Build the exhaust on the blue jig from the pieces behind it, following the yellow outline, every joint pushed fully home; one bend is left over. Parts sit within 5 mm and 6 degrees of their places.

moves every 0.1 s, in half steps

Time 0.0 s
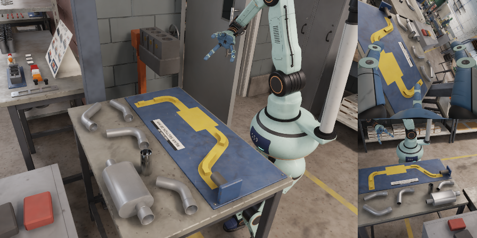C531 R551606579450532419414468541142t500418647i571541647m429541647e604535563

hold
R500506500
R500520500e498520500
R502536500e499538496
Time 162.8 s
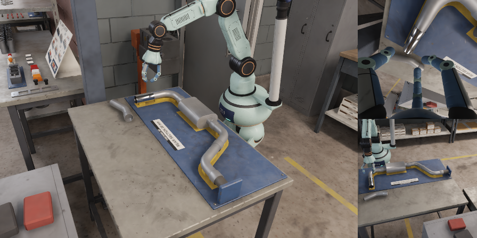C531 R469647585482598491551501414050t500440647i516509647m482510647e558560620

hold
Rm498501500
Ri501501500
Ri501501500
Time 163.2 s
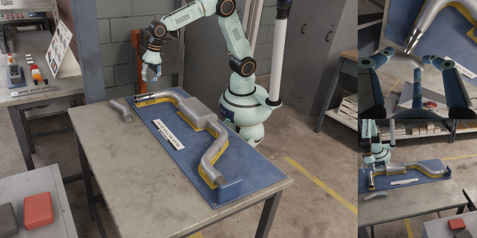C531 R469647585482598491551501414053t500440647i518510647m480511647e558560620

Ri502501500m499501500
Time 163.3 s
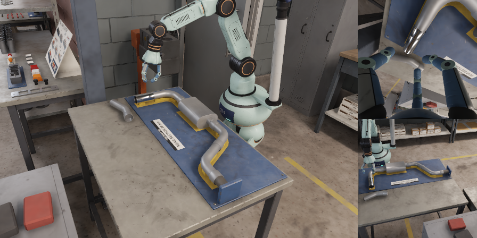C531 R469647585482598491551501414053t500440647i518510647m480511647e558560620

Rm499501500
Rm498501500
Ri502501500
hold
Rm498501500
Ri501501500
Ri501501500m498501500
Ri502501500
hold
hold
Ri502501500
done
